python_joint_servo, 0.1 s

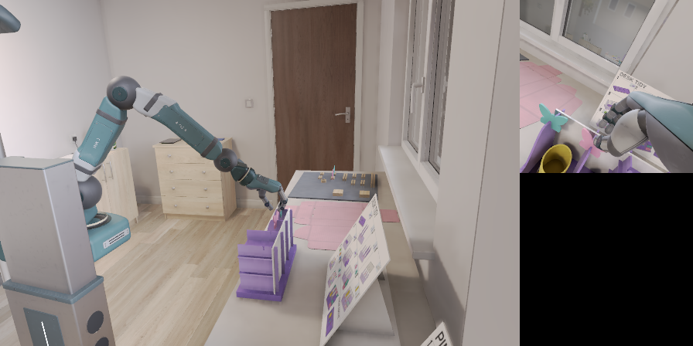R joints 66 25 110 -1 23, 335 -541 223, 30 -9 -95, 10 -99 12, 15, tips 15 32 124, 21 62 125, 4 62 125. Torso joints 649. Base. Camera -738 -912 669, 90 35 -28, 35 -94 -5
arm.servo_j([1.145, 0.429, 1.921, -0.024, 0.405])
arm.gripper.move(0.015)
arm.move_thumb(0.015, 0.032, 0.124)
arm.move_index(0.021, 0.062, 0.125)
arm.move_middle(0.004, 0.062, 0.125)
torso.move(0.649)
base.move(0.000, 0.000, 0.000)

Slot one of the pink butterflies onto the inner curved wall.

arm.servo_j([1.144, 0.470, 1.880, 0.024, 0.420])
arm.move_middle(0.004, 0.061, 0.124)
base.move(0.000, 0.000, -0.001)
